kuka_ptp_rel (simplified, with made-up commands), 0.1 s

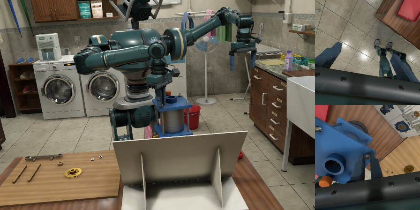R joints 91 21 -82 78 -90 99 -157, 521 -85 1109, -1 1 -100, 56 -83 -1, 13. L joints -18 116 21 105 114 -85 23, 395 406 1168, 0 0 -100, 0 -100 0, 110. Torso joints 489. Base. Camera 1488 -484 1463, -88 35 -33, 39 92 -6

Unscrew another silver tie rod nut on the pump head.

R: PTP_REL {A1 -0.04, A2 0.31, A3 0.07, A4 0.33, A5 -0.17, A6 -0.22, A7 6.26}
R: GRIP(26.9)
L: PTP_REL {A1 0.05, A2 0.00, A3 0.00, A4 0.05, A5 0.00, A6 -0.02, A7 0.04}
